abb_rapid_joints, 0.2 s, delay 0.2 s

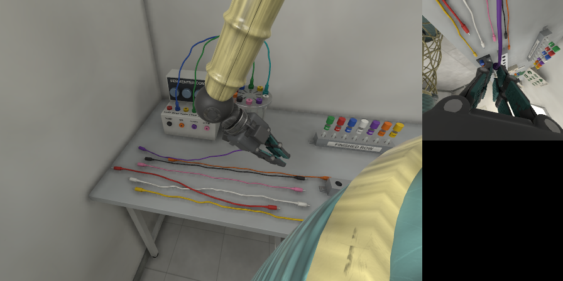R joints 144 -8 28 128 -42 -66 40, 459 -137 207, -24 -69 -69, 51 -69 51, 12. Torso joints 662. Base. Camera 134 133 602, 73 -20 -66, -27 -96 -1
MoveAbsJ [144.3,-8.0,28.5,127.8,-42.0,-66.0,40.4], vmax, fine, tool0;
g_MoveTo 12.3;
Set_torso [661.8];
Set_base [0.0,0.0,0.0];

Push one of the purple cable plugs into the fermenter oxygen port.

MoveAbsJ [152.9,-6.0,28.0,128.6,-38.5,-61.9,48.8], vmax, fine, tool0;
g_MoveTo 0.0;
Set_base [-0.1,0.0,0.0];
